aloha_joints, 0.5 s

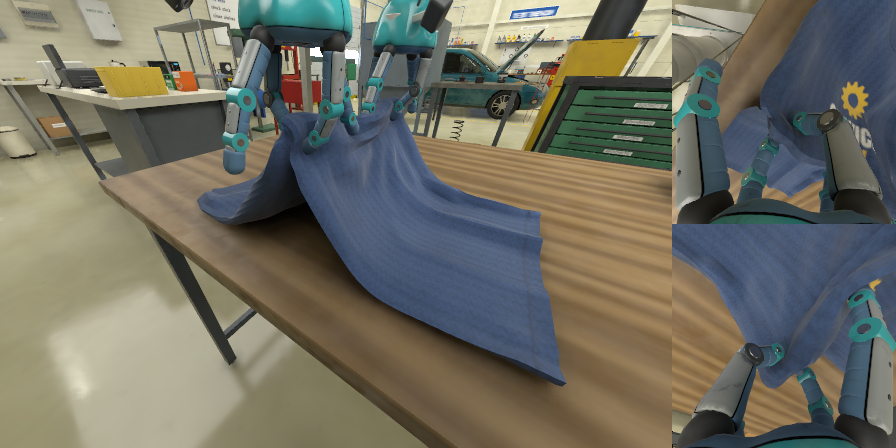R joints 94 31 -76 67 95 -88 4, 557 -88 136, 3 3 -100, 63 77 4, 5, tips 0 -2 122, 76 0 122, 0 16 122, -75 0 122. L joints 116 32 -100 102 -67 67 135, 394 31 134, 1 3 -100, 63 78 3, 4, tips 0 13 122, 75 0 122, 0 -5 122, -81 0 120. Torso joints 403. Base. Head 0 34. Camera 166 0 192, 82 0 -57, 0 -100 0
[2.023, 0.565, -1.739, 1.778, -1.173, 1.172, 2.353, 0.03, 0.000, 0.013, 0.122, 0.075, 0.000, 0.122, 0.000, -0.005, 0.122, -0.081, 0.000, 0.120, 1.637, 0.537, -1.325, 1.163, 1.663, -1.532, 0.069, 0.04, 0.000, -0.002, 0.122, 0.076, 0.000, 0.122, 0.000, 0.016, 0.122, -0.075, 0.000, 0.122, 0.403, 0.000, 0.000, 0.000, 0.001, 0.601]

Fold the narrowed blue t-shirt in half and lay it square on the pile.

[2.119, 0.571, -1.705, 1.750, -1.110, 1.282, 2.371, 0.00, 0.000, -0.009, 0.107, 0.075, 0.000, 0.122, 0.000, 0.024, 0.097, -0.085, 0.000, 0.117, 1.689, 0.598, -1.278, 1.206, 1.704, -1.544, 0.038, 0.00, 0.000, 0.019, 0.105, 0.076, 0.000, 0.121, 0.000, -0.017, 0.099, -0.075, 0.000, 0.122, 0.403, 0.000, 0.000, 0.000, 0.001, 0.601]
